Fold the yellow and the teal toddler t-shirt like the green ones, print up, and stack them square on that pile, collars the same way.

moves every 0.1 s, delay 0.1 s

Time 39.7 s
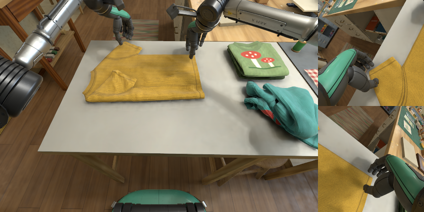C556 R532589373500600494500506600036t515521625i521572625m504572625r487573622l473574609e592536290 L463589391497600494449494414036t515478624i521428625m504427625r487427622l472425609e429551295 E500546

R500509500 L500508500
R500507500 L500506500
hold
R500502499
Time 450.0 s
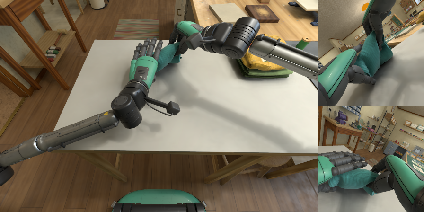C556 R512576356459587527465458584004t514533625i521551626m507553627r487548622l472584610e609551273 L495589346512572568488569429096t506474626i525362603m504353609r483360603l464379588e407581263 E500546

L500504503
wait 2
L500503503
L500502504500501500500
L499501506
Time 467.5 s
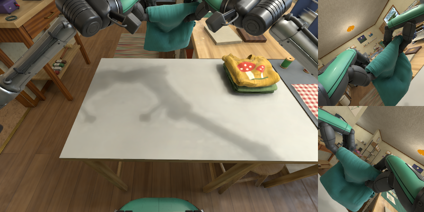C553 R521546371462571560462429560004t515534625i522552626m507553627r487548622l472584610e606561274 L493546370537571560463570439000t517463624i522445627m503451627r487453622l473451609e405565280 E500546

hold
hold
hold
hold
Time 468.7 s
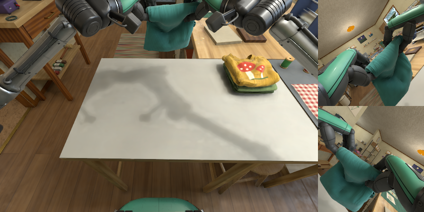C552 R521546371462571560462429560004t515534625i522552626m507553627r487548622l472584610e606561274 L493546370537571560463570439000t517463624i522445627m503451627r487453622l473451609e405565280 E500546

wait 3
B500499500
B500493500
B500483500
B500472500
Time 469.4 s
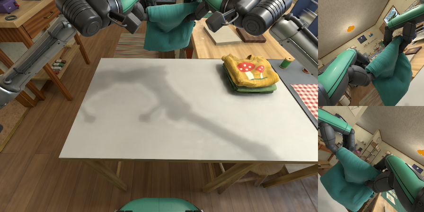C552 R521546371463571560462430560004t515534625i522552626m507553627r487548622l472584610e606561274 L493546370537571560463571439000t517463624i522445627m503451627r487453622l473451609e406565280 E500546

B500461500
B500452500
B500445501
B500441501
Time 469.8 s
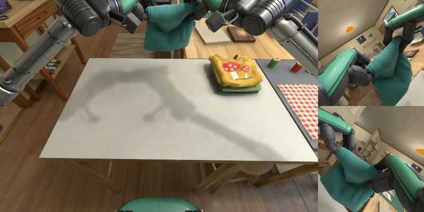C552 R521546371462571560462429560004t515534625i522552626m507553627r487548622l472584610e603561274 L493545370537571560463570439000t517463624i522445627m503451627r487453622l473451609e403565280 E500546

B500440500
B500441500
B500444500
B500449501
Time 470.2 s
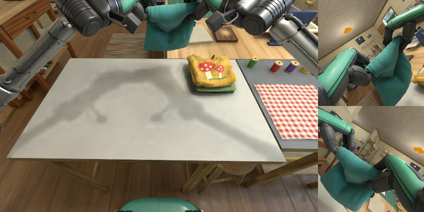C552 R521546371462571560462429560004t515534625i522552626m507553627r487548622l472584610e602561274 L493545370537571560463570439000t517463624i522445627m503451627r487453622l473451609e402565280 E500546

B500457500
B500467500
B500478500
B500489500
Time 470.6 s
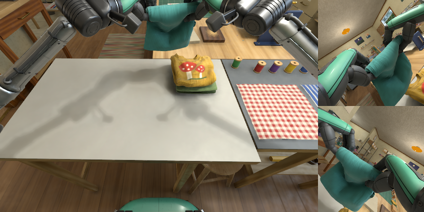C552 R521546371462571560462429560004t515534625i522552626m507553627r487548622l472584610e604561274 L493545370537571560463570439000t517463624i522445627m503451627r487453622l473451609e403565280 E500546

hold
hold
hold
hold
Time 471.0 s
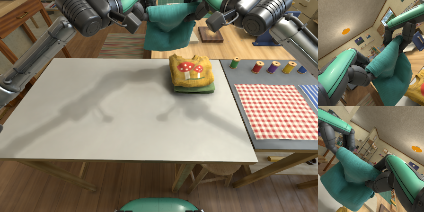C552 R521546371462571560462429560004t515534625i522552626m507553627r487548622l472584610e606561274 L493545370537571560463570439000t517463624i522445627m503451627r487453622l473451609e406565280 E500546

hold
R505500502 L505500501
R508500504 L508500503
R513499507 L512499506
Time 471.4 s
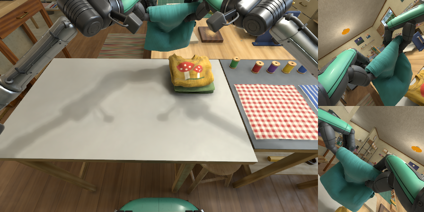C552 R522546371462571560462429560004t515534625i522552626m507553627r487548622l472584610e606561274 L494546371537571560463570439000t517463624i522445627m503451627r487453622l473451609e406565280 E500546

R518499509 L517499508501500500500
R522500510501500501500 L520500510
R523501511 L522500510501500500500
R523501511 L522500510501500500500
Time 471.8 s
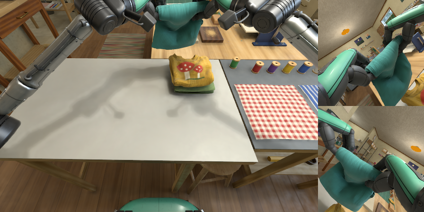C552 R529546375462570560463429559004t515534625i522552626m507553627r487548622l472584610e609559272 L501546374537571560463571440000t517463624i522445627m503451627r487453622l473451609e412566284 E500546

R523501512501500500500 L522501510502500500500
R523502512 L521502511502500499500
R522503511501500501500 L521502511
R522506511501500501500 L521505510502500499500
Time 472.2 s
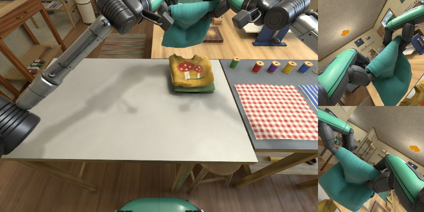C552 R538547380461570561463428559004t515534625i522552626m507553627r487548622l472584610e611556271 L509548379538570561463572441000t517463624i522445627m503451627r487453622l473451609e420566287 E500546

R521509511502500501500 L520507509
R520510510 L518510509502500499500
R517511509502501501500 L516509508502500499500
R513509507 L513509506
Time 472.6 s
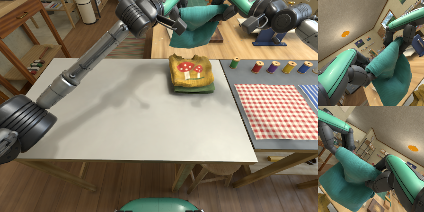C552 R546551384460568562464426557004t515534625i522552626m507553628r487548622l472584610e613554269 L517551383539568562464573442000t517463624i522445627m503451627r487453622l473451609e428568289 E500546

R510507505 L509506504
R506503502 L505502502501500499500
hold
hold
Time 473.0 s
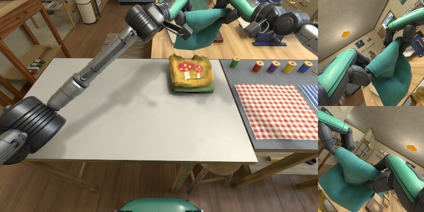C553 R549554386460567563465426557004t515534625i522552626m507553628r487548622l472584610e613554269 L520554385539567563465574443000t517463624i522445627m503451627r487453622l473451609e433569290 E500546

hold
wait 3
R499502501 L499501501
R499506502 L498505502
R498511503 L498509503
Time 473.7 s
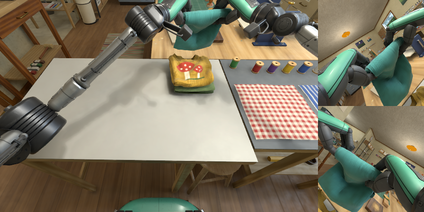C552 R549555386460567563465426557004t515534625i522552626m507553628r487548622l472584610e613554269 L520555386539567563465574443000t517463624i522445627m503451627r487453622l473451609e433570290 E500546

R498513503 L498512503
R499515502 L499513502
R500514500 L499513499
R500513495501499500500 L499512495501500500500
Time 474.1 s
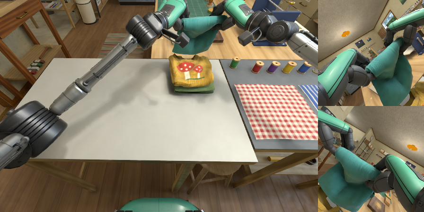C553 R548560387460567563465426557004t515534625i522552626m507553628r487548622l472584610e612556269 L520560387539567563465574443000t517463624i522445627m503451627r487453622l473451609e433572288 E500546

R500512490502499501500 L499511490502500499500
R500511485502500501500 L500510485502500499500
R501511482502500501500 L500510482502500499500e494514488
R500511482 L500510482
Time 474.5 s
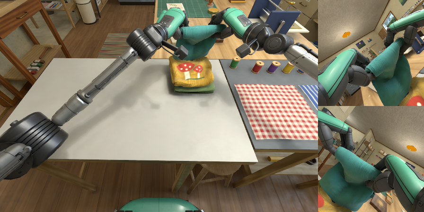C553 R548566383459565564465424555004t515534625i522552626m507553628r487548622l472584610e614558266 L520565382540565564466576444000t517463624i522445627m503451627r487453622l473451609e432577284 E500546

R500511483501500501500 L499511484501500499500
R500510484501500501500 L499511485501500499500
R500510484 L499511485
R500510484 L499510485
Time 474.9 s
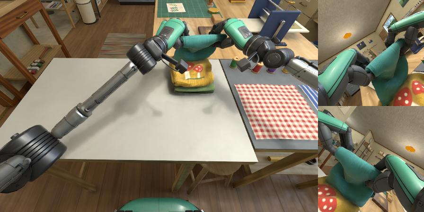C553 R548570377459564565466423554004t515534625i522552626m507553628r487548622l472584610e617559260 L520570376540564566466577446000t517463624i522445627m503451627r487453622l473451609e431582279 E500546

R500511484501500501500 L499510485501500499500
R500512485 L499511486
R500512485 L500512486
R500512486501500500500 L500511487501500500500
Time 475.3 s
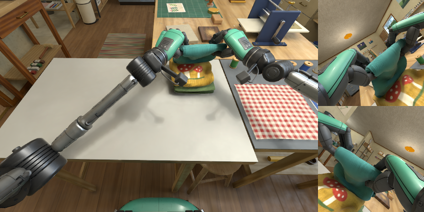C553 R548575371458563566467422553004t515534625i522552626m507553628r487548622l472584610e618561255 L520575370541563566467578447000t517463624i522445627m503451627r487453622l473451609e430588273 E500546

R500512486 L499512487501500499500
R500512486e499509487 L499512487
R499512487501500501500 L499513487
R499513488 L499512489
